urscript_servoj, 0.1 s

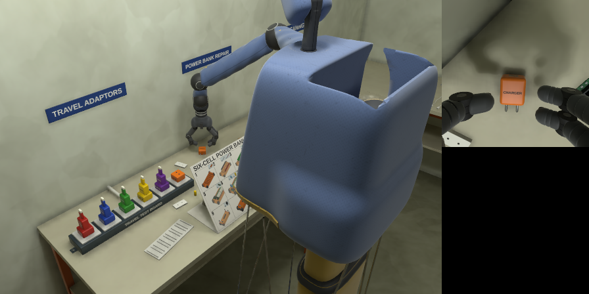R joints 88 37 -119 85 -59 1 -87, 814 -303 55, -1 0 -100, -70 -71 0, 52, tips 0 -38 162, 15 37 164, -15 37 164. Torso joints 918. Base. Camera -462 870 1134, 59 -61 -54, -72 -69 -1
servoj([1.5298, 0.6430, -2.0854, 1.4788, -1.0323, 0.0159, -1.5139])
rq_move(167)
set_thumb([0.000, -0.038, 0.162])
set_index([0.015, 0.037, 0.164])
set_middle([-0.015, 0.037, 0.164])
set_torso([0.918])
set_base([0.000, 0.000, 0.0000])

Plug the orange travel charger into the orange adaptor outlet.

servoj([1.5276, 0.6427, -2.0859, 1.4761, -1.0304, 0.0155, -1.5158])
set_thumb([0.000, -0.039, 0.162])
set_base([0.000, 0.000, 0.0001])
